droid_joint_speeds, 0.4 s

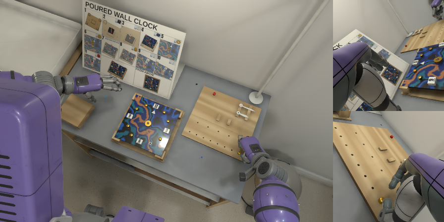R joints 50 80 -50 85 111 -29 -41, 474 -446 30, 6 4 -100, 91 40 7, 11, tips 17 29 107, 17 66 108, 6 44 74, -10 40 66. L joints 107 60 -104 111 86 -14 -8, 512 100 139, 21 -31 -93, -53 76 -37, 96, tips 15 9 124, 21 -102 125, 4 -102 125, -12 -103 122. Torso joints 440. Base. Camera 152 -238 1033, 37 11 -92, 28 -96 0

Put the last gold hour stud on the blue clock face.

[-0.03, -0.08, -0.02, -0.07, -0.05, 0.06, -0.01, 0.89, 0.000, 0.000, 0.000, 0.000, 0.000, 0.000, 0.000, 0.000, 0.000, 0.000, 0.000, 0.000, 0.00, 0.00, 0.00, 0.00, 0.00, 0.00, 0.00, 0.00, 0.000, 0.000, 0.000, 0.000, 0.000, 0.000, 0.000, 0.000, 0.000, 0.000, 0.000, 0.000, 0.000, 0.000, 0.000, 0.000]
